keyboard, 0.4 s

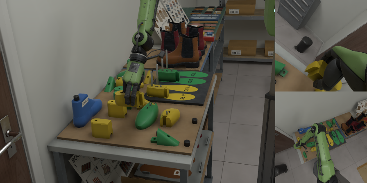R -53 555 1176, -16 99 5, -30 0 -95, 45, tips 15 16 124, 24 76 125, 5 77 125, -10 43 56. Base. Camera 746, -3 41 91, 100 7 0

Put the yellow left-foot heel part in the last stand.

> r1 w1 x14
